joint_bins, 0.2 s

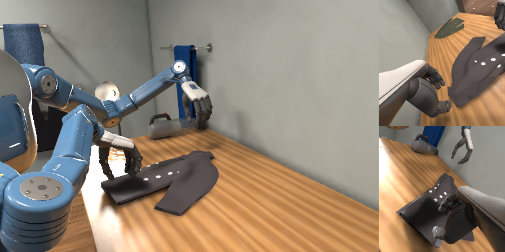R joints 68 -3 -93 120 38 -78 59, 336 319 102, 0 2 -100, 43 90 2, 51, tips 21 30 177, 30 102 178, 6 102 178, -18 103 172, -39 106 155. L joints -8 58 46 89 86 -99 -51, 488 781 186, 1 -2 -100, -82 57 -2, 50, tips 21 -31 177, 29 -103 177, 6 -102 178, -18 -103 173, -39 -105 155. Torso joints 343. Camera 932 -525 572, -32 90 -29, 94 32 -5

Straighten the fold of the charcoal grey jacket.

105 132 129 125 108 119 125 95 128 128 128 128 128 128 128 128 128 128 128 128 128 128 128 128 128 128 128 128 128 128 94 128 128 128 128 128 128 128 128 128 128 128 128 128 128 128 129
